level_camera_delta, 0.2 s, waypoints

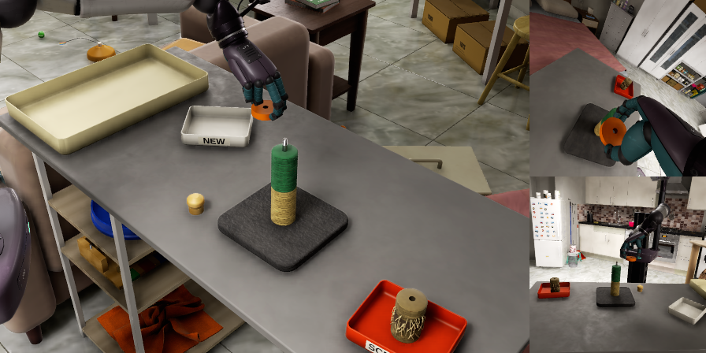R 2 631 1065, 9 99 8, 64 0 -76, 49, tips 15 15 124, 24 78 125, 6 78 125, -10 42 56, -22 42 51. Base. Camera 889, 0 60 80, 100 0 0

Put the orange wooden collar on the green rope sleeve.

R530498446500504500485t501515498i499492499m500493498r500500500l501499501 B500500500
